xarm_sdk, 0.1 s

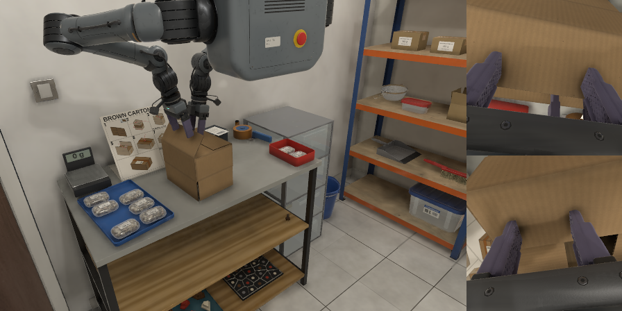R 396 57 208, -3 22 -98, -99 -12 0, 57. L 311 152 264, 3 -22 -98, 99 13 0, 94. Base. Camera -770 594 714, 76 -47 -44, -54 -84 -3
right.set_servo_cartesian([395.6, 56.8, 208.1, 179.8, 12.8, -83.0])
right.set_gripper_position(515)
left.set_servo_cartesian([310.9, 151.9, 264.3, 179.9, 12.8, 97.4])
left.set_gripper_position(846)
base.move(0.0, 0.0, 0.0)

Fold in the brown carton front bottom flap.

right.set_servo_cartesian([395.7, 57.4, 202.7, 179.9, 13.2, -83.1])
right.set_gripper_position(516)
left.set_servo_cartesian([293.0, 123.3, 245.4, 180.2, 8.5, 97.0])
left.set_gripper_position(850)
base.move(0.1, -0.1, 0.0)
